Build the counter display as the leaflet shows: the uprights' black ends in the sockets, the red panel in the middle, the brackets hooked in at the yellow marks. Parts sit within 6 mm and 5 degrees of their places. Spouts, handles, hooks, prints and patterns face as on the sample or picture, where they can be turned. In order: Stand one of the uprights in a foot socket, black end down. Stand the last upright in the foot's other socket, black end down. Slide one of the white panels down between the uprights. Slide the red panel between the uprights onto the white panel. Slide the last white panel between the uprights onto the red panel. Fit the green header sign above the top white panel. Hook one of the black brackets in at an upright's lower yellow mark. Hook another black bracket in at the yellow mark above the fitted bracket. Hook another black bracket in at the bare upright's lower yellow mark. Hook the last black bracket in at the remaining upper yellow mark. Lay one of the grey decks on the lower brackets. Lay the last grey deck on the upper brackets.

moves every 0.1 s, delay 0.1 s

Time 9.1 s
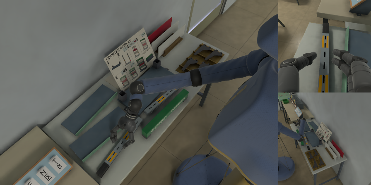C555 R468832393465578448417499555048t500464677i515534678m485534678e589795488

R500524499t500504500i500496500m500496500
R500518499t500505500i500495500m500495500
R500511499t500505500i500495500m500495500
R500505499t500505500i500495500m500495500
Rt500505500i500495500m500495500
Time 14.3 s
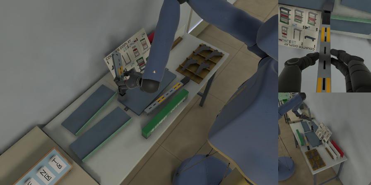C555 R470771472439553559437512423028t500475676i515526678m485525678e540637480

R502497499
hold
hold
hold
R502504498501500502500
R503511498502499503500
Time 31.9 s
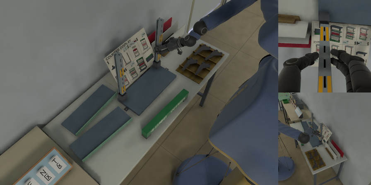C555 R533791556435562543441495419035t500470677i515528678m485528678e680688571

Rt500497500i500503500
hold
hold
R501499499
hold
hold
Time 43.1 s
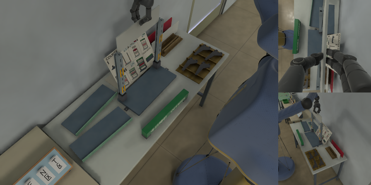C555 R498708522481598493425490565001t500487676i515510678m485510678e622621548

hold
hold
R500511497
R500526497e496515507
R500540498e496522510
R500544498e495525511
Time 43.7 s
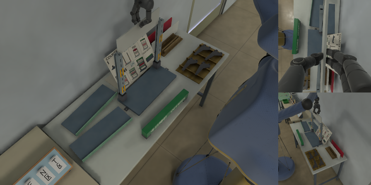C555 R498714522481598493425490565001t500487676i515510678m485510678e621623549

R501547498e495528512
R501547498e495527511
R501547497e494528510
R501547498e494529510
R500547498e493529509
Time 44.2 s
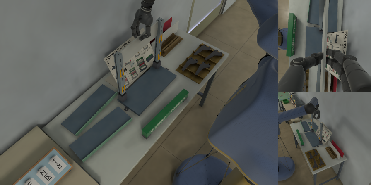C555 R498739522481598493425490565001t500487676i515510678m485510678e618636554

R500547498e493529508
R500547498e493529507
R501547498e493530507
R501546498e492530506
R501547498e492530505
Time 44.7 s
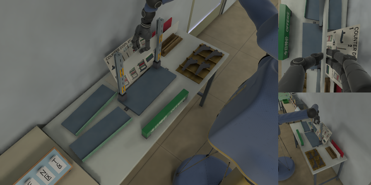C555 R498766522481598493425490565001t500487676i515510678m485510678e614650558

R500547498e491532504
R500547498e493530504
R500547499e492531503
R501545499e492531502
R501531498e494523501
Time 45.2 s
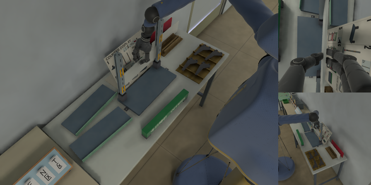C555 R498792522481598493425490565001t500487676i515510678m485510678e609665560

R501516498500500501500t500517492i500485493m500486493e498513501
R500504498t500506498i500495498m500495498e501504501
R501500498t500499500i500501500m500501500e500502500
Rt500498500i500502500m500502500e499504500
Rt500497500i500503500m500503500
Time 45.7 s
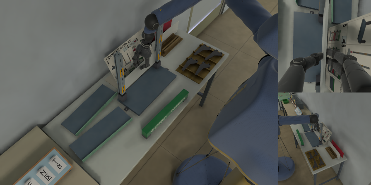C555 R498802522480598493425490565003t500486677i515511678m485511678e608671560

Rt500496500i500503500m500504500
Rt500493500i500507500m500507500
Rt500495500
Rt500498500
hold
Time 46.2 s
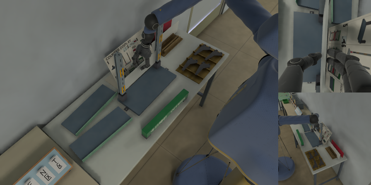C555 R498802522481598493425490565016t500479677i515518678m485518678e608671560

R500496499
R500491499t500501500i500499500m500499500
R500478500t500501500
R499465503e505482499
R496460516499500500500e509479500
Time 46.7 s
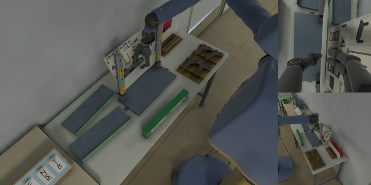C555 R498798522480598493425490565017t500479677i515519678m485519678e609669560

R492463532497500499500e508483500
R492467545497500499500
R493470550497500500500
R498474552497499500500
R503476552497500500500e510493502
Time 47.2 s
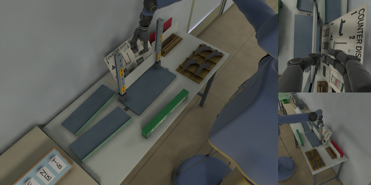C555 R495780540481597489425493565016t500480677i515519678m485518678e614660561

R509479552497500501500e512494503
R514482553497500501500e515497504
R521490553498500501500e517503506
R524495551498500501500e518504506
R528500549499500502500e520506507
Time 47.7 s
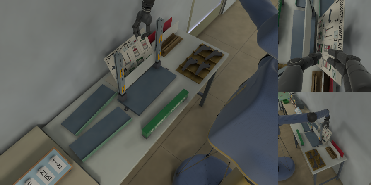C555 R500771568480596482424496565016t500480677i515519678m485518678e623658563

R531504547499501502500e521508507
R534508545499501502500e521510507
R535513544499500502500
R535518541499500503500
R534521541499500503500
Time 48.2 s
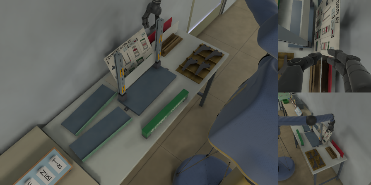C555 R517775593476595479425495565016t500480677i515519678m485518678e636661567

R532524540499500503500e511519505
R530526540500500503500e507519504
R527529540500500503500e500522503
R524531541500501503500
R518531542500500503500e487537503
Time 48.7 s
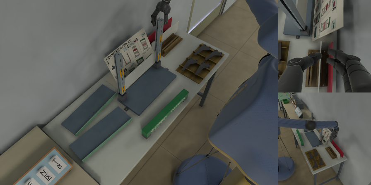C555 R533788615471593477425493565016t500480677i515519678m485518678e643670569

R514533543500500503500
R507533542499500504500
R501531539
R497524531500500503500
R497511515
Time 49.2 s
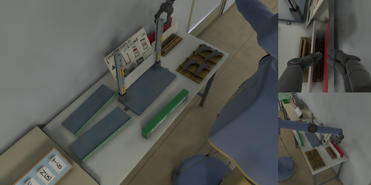C555 R539806638466590474425490565016t500480677i515519678m485518678e630688568

hold
hold
hold
R500509498501500499500
R499520498500500498500
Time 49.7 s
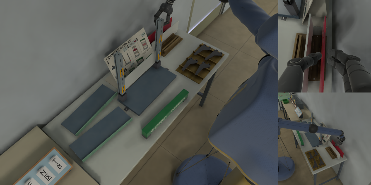C555 R539809643464590475425489565016t500480677i515519678m485518678e625693567

R499526497
R500522498
R502516498
R502508498t500504500i500495500m500495500
R501503497t500505500i500494500
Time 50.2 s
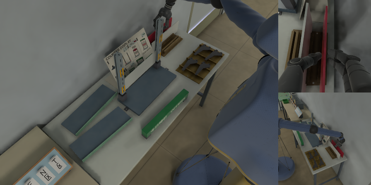C555 R538820643466590474425490565016t500480677i515519678m485518678e619702564

R501501497t500505500i500494500m500494500
Rt500505500i500494500m500494500
Rt500505500i500494500m500494500
R501498497t500499500i500499500m500494500
Rt500508496i500493497m500494497
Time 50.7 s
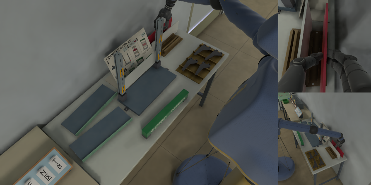C555 R538822643466590474425490565004t500485677i515512679m485512679e618704564

R501496497t500518491i500486493m500488493
R501484497t500525487i500482491m500483491
R501470497
R502460497i500482491
R506458496e506476503
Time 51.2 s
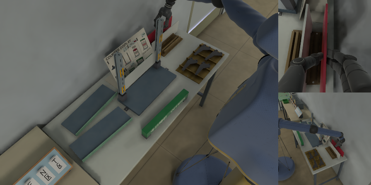C555 R538817643466590475425490565001t500487676i515511678m485510678e621699565

R514454496500501500500
R524451495
R527449492
R524447488500500499500
R519446484
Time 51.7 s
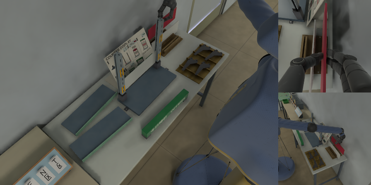C555 R546794641465591476426489566001t500487676i515510678m485510678e638680570

R515445479
R509446475
R504447472500499500500
R499450468
R495451466
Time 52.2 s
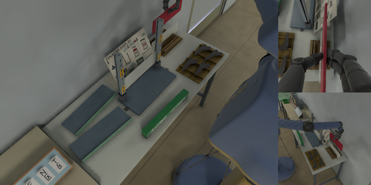C555 R552767631466591477426489566001t500487676i515510678m485510678e658664570

R491453464500499499500
R487455462
R484458460
R483460459499499500500e499483496
R481461459499498501500e496480495
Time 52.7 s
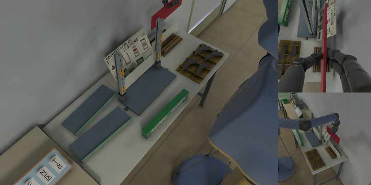C555 R547744613466592478425488565001t500487676i515510678m485510678e667655568

R480462458e495481495
R478465457500499500500e492485496
R476467456500499500500e489486496
R475469456
R475470456
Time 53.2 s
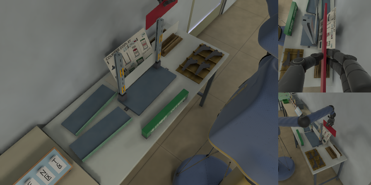C555 R536726592466591477424488564001t500487676i515510678m485510678e667645565

R475471456500499501500
R474472455e483489496
R473474454e480487495
R472475454499499500500e478488495
R472477453e477491496
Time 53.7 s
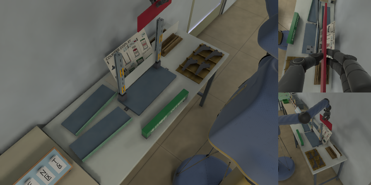C555 R522713570466591477424487563001t500487676i515510678m485510678e659639563

R472478453e477492496
R473481452499500501500e477492495
R473483452e476494495
R474485450499500501500
R475488449498501500500
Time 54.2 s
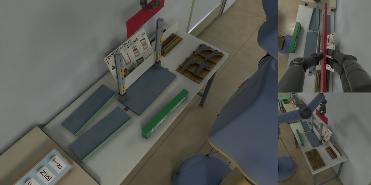C555 R508703546466591476423488563001t500487676i515510678m485510678e647633560

R480494449497501500500
R485500453497502500500
R493507468
R499510483499501501500
R502507494
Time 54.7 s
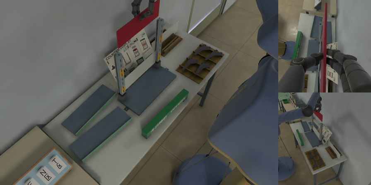C555 R498702523466590474425490565001t500487676i515510678m485510678e637634558

R501501498
hold
R500498497
R500498497
R499503499499501499500
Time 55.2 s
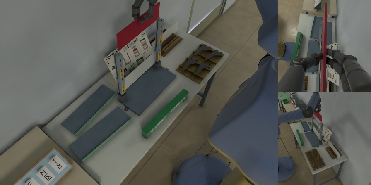C555 R498705522465590474425490565001t500487676i515510678m485510678e637636559

R498507500
R498507500499501499500
R499504499
R501501498
R502499497
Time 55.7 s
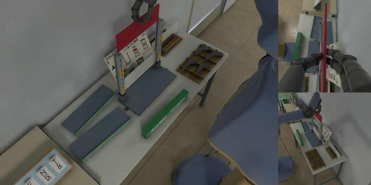C555 R497708522466590473426492567001t500487676i515510678m485510678e636638560

R503499497
R502499497
R501499498i500483492m500482491
R501500498501500499500
R500500498
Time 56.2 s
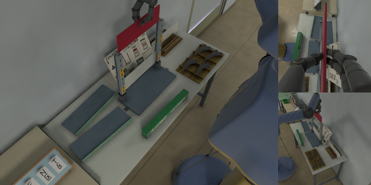C555 R498708522465590473426492567001t500487676i515510678m485510678e636638560

R499499498
R499499499
R499499499
R499500498
R500500497501500500500
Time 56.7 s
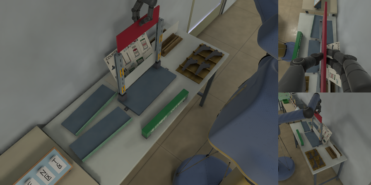C555 R498709522466590474426492567001t500487676i515510678m485510678e635638560

R501500497
hold
hold
hold
R500512498e499506502
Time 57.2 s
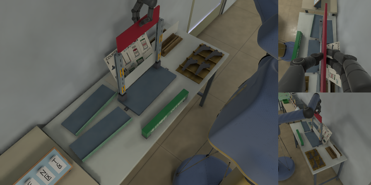C555 R498710522466590474426491567001t500487676i515510678m485510678e635638560

R500527497e499514505
R501541498e498522507
R500547499e499527509
R501550499e499528509
R501550497e497528508
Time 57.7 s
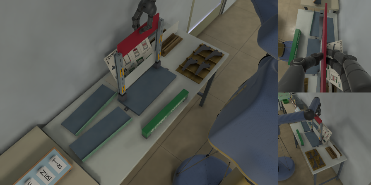C555 R497726522466591474426491567001t500487676i515510678m485510678e635645562

R501550497e497528507
R500550498e496528506
R500549498e497529506
R501549498e495530505
R501549498e494530504
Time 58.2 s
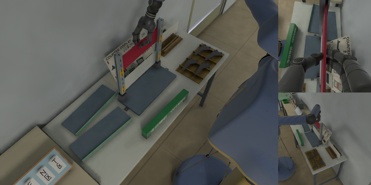C555 R497753522467591474426491566001t500487676i515510678m485510678e632659566

R501547499e494528503
R501533499e496521502
R500517498t500517492i500487495m500486494e498511501
R500505498t500506497i500496498m500495498e499504500
Rt500499500i500501500m500501500e499504500
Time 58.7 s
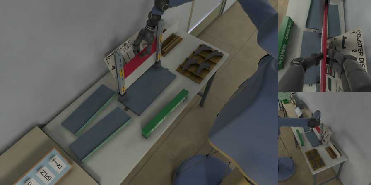C555 R498774522466591474426492566001t500487676i515510678m485510678e630670567

Rt500498500i500502500m500502500
Rt500497500i500503500m500503500
Rt500496500i500504500m500504500
Rt500493500i500507500m500507500
Rt500496500
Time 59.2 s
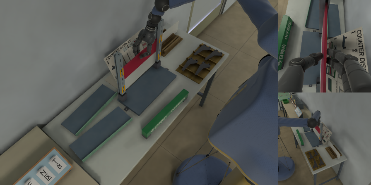C555 R498775522466591474426491566008t500483676i515514678m485514678e630670567

hold
R500496498
R500492498i500499500m500499500
R502481498t500501500
R504468498t500505499i500495499m500496499
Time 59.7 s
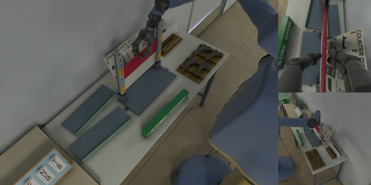C555 R498773522466591474426491566018t500479676i515519678m485519678e630670567

R517466497t500501500i500498500m500498500e518484501
R537474494i500501500m500501500e537487505
R552482494500501500500t500498501e550495507
R556486497e555501507
R556491502499500500500e558503505
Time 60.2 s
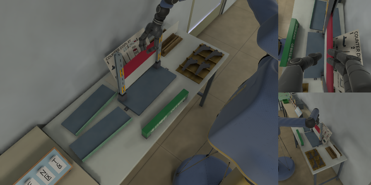C555 R511760520465590475426490567015t500480676i515518678m485518678e645663569

R555494508498500500500e559506502
R553497514e562509501
R551501521498500500500e558512497
R546506529498499500500e555513496
R540510537498499500500e549515495
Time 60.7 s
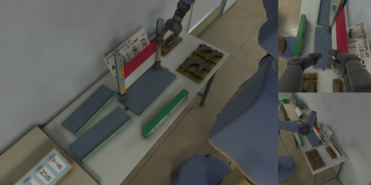C555 R539758526464589473427491568016t500480677i515519678m485519678e676666569

R532514542e540515496
R525517545499500501500e531514495
R518519548498499501500e521512497
R513522549e511511499
R509522550499500501500e504510500
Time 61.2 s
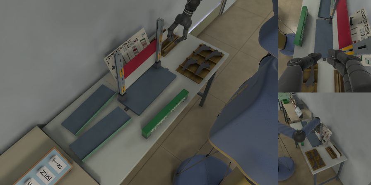C555 R555766549463588469426492567016t500480677i515519678m485519678e695673567

R505523549499500501500e498510502
R503523549499500501500e491508503
R500524549499500501500e483507504
R498524549499500501500e479509505
R497525549499500502500e475508505
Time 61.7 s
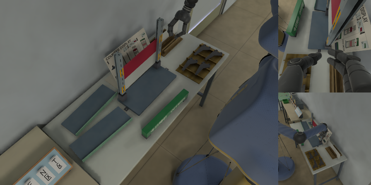C555 R558779576462586466426493567016t500480677i515519678m485519678e692677568

R495525549500500502500
R495525549500500502500
R493525548499500502500
R493527547499500502500
R493527547499500502500
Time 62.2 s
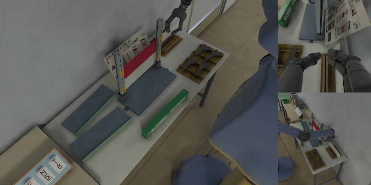C555 R556793602459583462425493566016t500480677i515519678m485519678e677682571

R493527547499500503500
R493527547499501504500
R495529546499501504500e439531498
R497522533499501503500e451524495
R498509514
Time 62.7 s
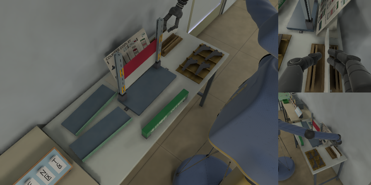C555 R553808628455579459425492566016t500480677i515519678m485519678e652693571

R500499501
hold
hold
hold
hold
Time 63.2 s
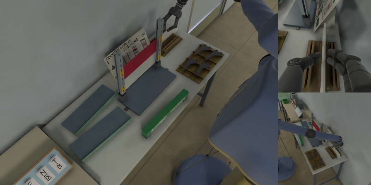C555 R552810632453578459426491567016t500480677i515519678m485519678e647695571

R498499498
hold
hold
hold
hold
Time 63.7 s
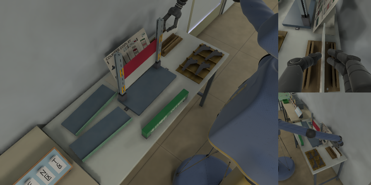C555 R552811632454578459426491567016t500480677i515519678m485519678e647695571

R501508500
R502518501501499500500
R502524500
R501521499501500501500
R501516498
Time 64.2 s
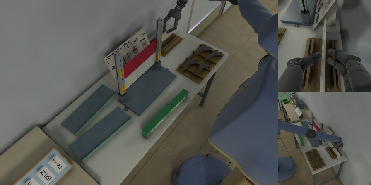C555 R552817633454579459425491566016t500480677i515519678m485519678e643700570

R502509498t500504500i500496500m500496500
R501504497t500505500i500495500m500495500
R500501497t500505500i500495500
Rt500505500i500495500m500495500
Rt500505500i500495500m500495500
